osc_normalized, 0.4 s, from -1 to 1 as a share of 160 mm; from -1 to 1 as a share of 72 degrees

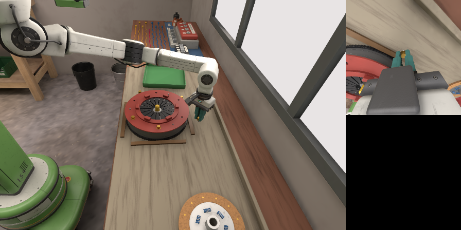R 911 97 81, 0 0 -100, 75 -66 0, 13. Base. Camera 750 -564 696, 4 73 -68, 100 0 6

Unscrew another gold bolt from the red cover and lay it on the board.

[0.003, 0.000, -0.098, 0.000, 0.000, 0.000, 0.83, 0.000, 0.000, 0.000]
